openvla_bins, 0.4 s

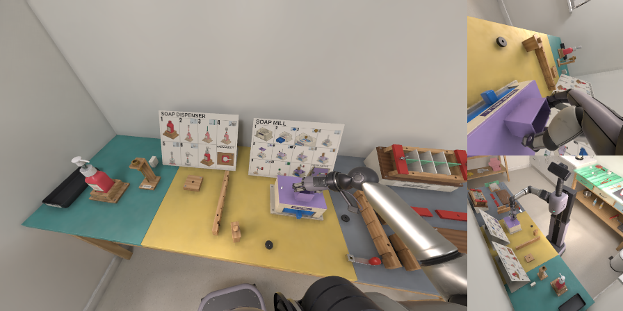R 280 135 613, 5 38 92, -99 -10 9, 56, tips 15 4 104, 20 73 105, 7 73 106, -8 37 47. Base. Head -12 46. Camera 682, 0 -70 -72

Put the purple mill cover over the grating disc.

128 128 129 128 128 128 247 128 118 127 128 135 128 127 134 128 128 126 132 128 128 128 128 128
